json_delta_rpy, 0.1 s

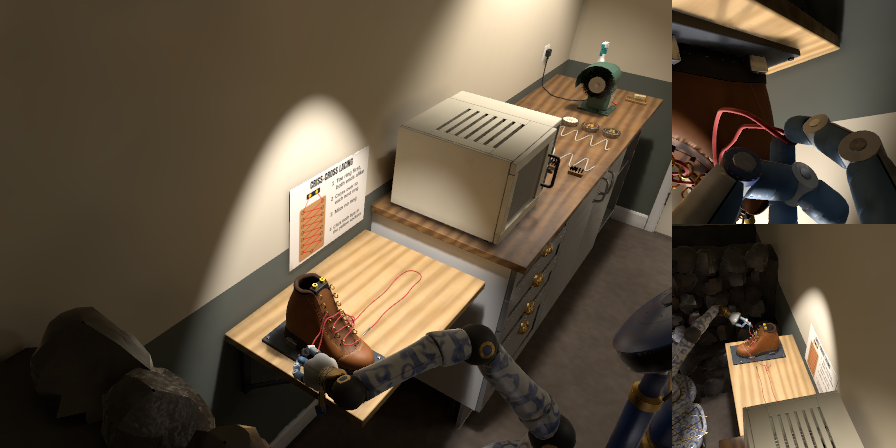R 670 192 916, 75 -49 -45, 65 43 62, 15, tips 0 28 101, 8 4 147, -8 4 147. Base. Camera 121 1125 2038, 38 -75 -54, -87 -48 5

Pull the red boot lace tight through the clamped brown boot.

{"arm": {"position": {"x": -1.3, "y": -6.2, "z": -5.5}, "grip": 0.09}}
